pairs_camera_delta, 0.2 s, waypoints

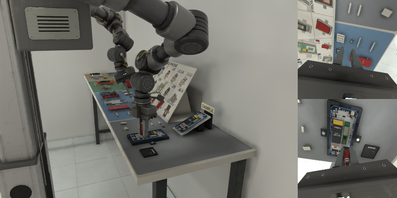R -23 136 895, 1 96 29, 70 20 -68, 15. L -94 -44 1179, 32 85 41, -90 41 -14, 22. Base. Camera 430, 0 -96 -29

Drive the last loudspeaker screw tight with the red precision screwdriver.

R: position x=-1 y=+0 z=+0 rotation rx=-0.1 ry=-31.6 rz=-9.5 grip=-14 | L: position x=+0 y=+0 z=+0 | base forward=+0 left=+0 turn_left=+0.0
